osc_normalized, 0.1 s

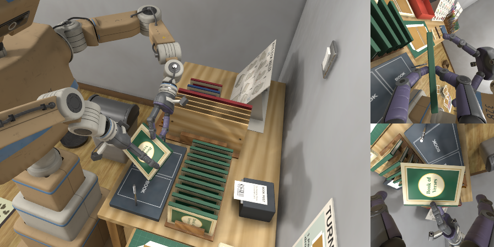R 404 24 264, 30 49 -82, -87 50 -2, 126, tips 0 -96 132, 0 95 133. L 432 84 262, 9 -87 -48, -38 -47 79, 6, tips 0 11 144, 0 -12 146. Base. Camera 680 -473 914, -19 69 -69, 94 32 6

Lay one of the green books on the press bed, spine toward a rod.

[0.022, 0.041, -0.055, -0.013, 0.007, -0.014, -1.00, 0.000, 0.000, 0.000, 0.000, 0.000, 0.000, 0.000, 0.004, 0.000, 0.000, 0.000, 0.000, 1.00, 0.000, 0.007, 0.007, 0.000, 0.000, -0.006, 0.000, 0.000, 0.000]
